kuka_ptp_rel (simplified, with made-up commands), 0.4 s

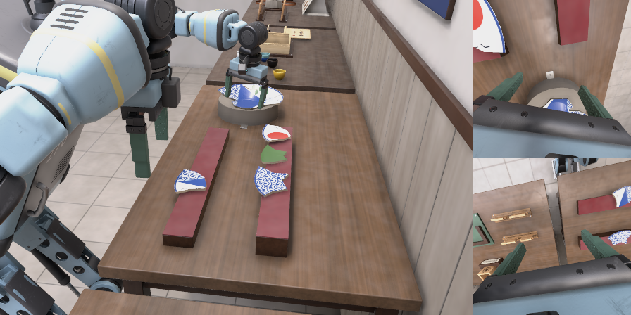R joints 141 56 -77 120 -61 110 -110, 376 -254 308, 0 0 -100, 0 100 0, 110. L joints 129 69 -103 95 93 -95 90, 480 465 115, -11 8 -99, -90 42 13, 110. Torso joints 396. Base. Camera 543 -831 625, -6 87 -49, 100 7 2

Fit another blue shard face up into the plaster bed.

R: PTP_REL {A1 -0.51, A2 0.19, A3 -0.26, A4 0.33, A5 -0.34, A6 -0.38, A7 -0.08}
L: PTP_REL {A1 -2.02, A2 -12.35, A3 1.84, A4 1.79, A5 3.11, A6 2.60, A7 22.82}
SET_torso({t1 3.1})
